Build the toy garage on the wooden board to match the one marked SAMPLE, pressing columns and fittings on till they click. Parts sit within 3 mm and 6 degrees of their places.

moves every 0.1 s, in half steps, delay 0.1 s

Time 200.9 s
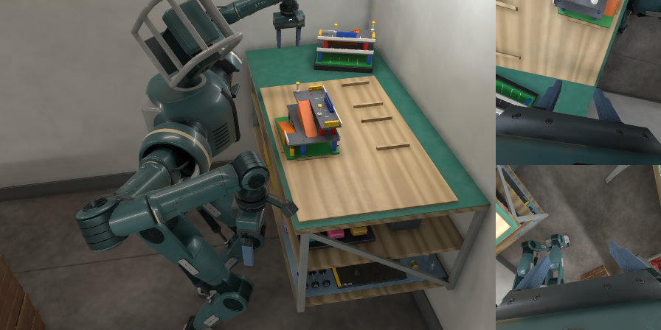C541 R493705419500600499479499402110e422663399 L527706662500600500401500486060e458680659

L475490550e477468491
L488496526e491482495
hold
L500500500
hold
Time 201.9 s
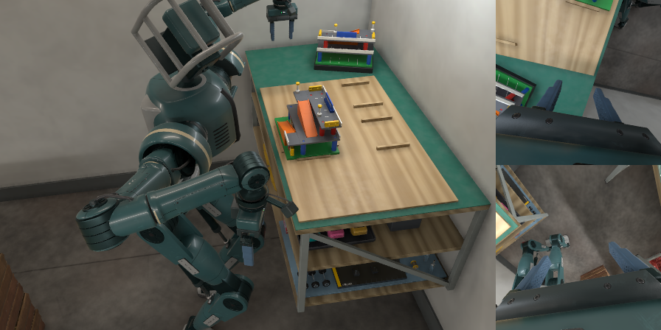C541 R493705419500600499479499402110e422663399 L522704671500600500401500486060e452673657

hold
hold
hold
hold
hold
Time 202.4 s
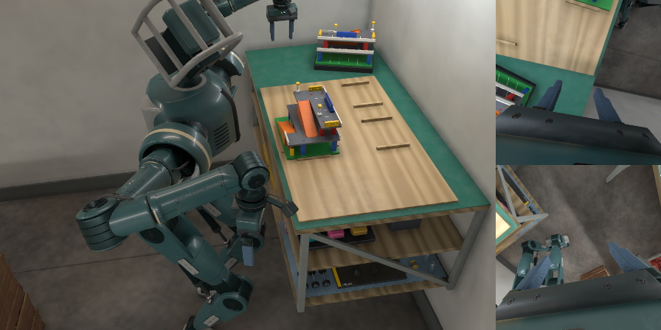C541 R493705419500600499479499402110e422663399 L522704671500600500401500486060e452673657

done
